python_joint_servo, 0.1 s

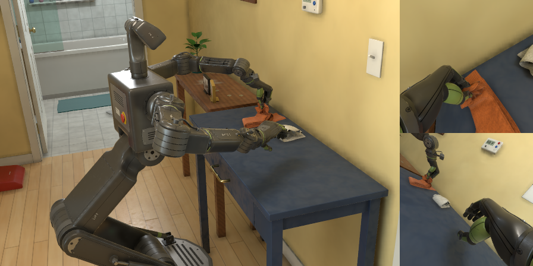R joints 73 115 -92 132 23 9 58, 377 -346 243, 57 28 -77, 69 34 64, 38, tips 15 20 124, 21 73 126, 4 73 125, -13 74 122, -28 76 109. L joints 92 24 -91 81 61 -69 59, 621 74 211, 1 -1 -100, -100 6 -1, 0, tips 14 -37 125, 22 -51 126, 4 -49 125, -13 -47 122, -28 -49 109. Torso joints 291. Base. Camera -475 -1584 896, 39 84 -38, 90 -44 -5
right.servo_j([1.271, 2.005, -1.612, 2.306, 0.404, 0.155, 1.008])
right.gripper.move(0.038)
right.move_thumb(0.015, 0.020, 0.124)
right.move_index(0.021, 0.073, 0.126)
right.move_middle(0.004, 0.073, 0.125)
right.move_ring(-0.013, 0.074, 0.122)
right.move_little(-0.028, 0.076, 0.109)
left.servo_j([1.613, 0.427, -1.584, 1.416, 1.058, -1.198, 1.037])
left.gripper.move(0.000)
left.move_thumb(0.014, -0.037, 0.125)
left.move_index(0.022, -0.051, 0.126)
left.move_middle(0.004, -0.049, 0.125)
left.move_ring(-0.013, -0.047, 0.122)
left.move_little(-0.028, -0.049, 0.109)
torso.move(0.291)
base.move(0.000, 0.000, 0.000)

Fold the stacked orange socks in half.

right.servo_j([1.273, 2.005, -1.614, 2.306, 0.404, 0.155, 1.006])
right.move_thumb(0.015, 0.020, 0.125)
right.move_middle(0.004, 0.074, 0.125)
right.move_ring(-0.013, 0.075, 0.122)
left.servo_j([1.571, 0.388, -1.617, 1.380, 0.984, -1.192, 1.145])
left.move_thumb(0.022, -0.084, 0.096)
left.move_index(0.018, -0.023, 0.111)
left.move_middle(0.005, -0.036, 0.118)
left.move_ring(-0.013, -0.048, 0.122)
left.move_little(-0.028, -0.050, 0.109)
